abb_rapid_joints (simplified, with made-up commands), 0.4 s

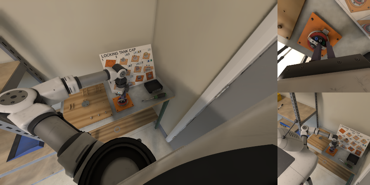R joints -44 102 97 118 84 79 -123, 663 -102 858, 1 1 -100, 77 -64 0, 18. Torso joints 602. Base. Camera 240 -32 1389, 59 -27 -76, -41 -91 0
MoveAbsJ [-44.2,101.5,97.3,117.6,83.8,78.6,-122.7], v10, fine, tool0;
g_MoveTo 17.9;
Set_torso [601.9];
Set_base [0.0,0.0,0.0];

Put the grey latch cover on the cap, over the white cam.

MoveAbsJ [-44.5,101.7,96.9,117.7,83.4,78.8,-122.4], v10, fine, tool0;
g_MoveTo 13.9;
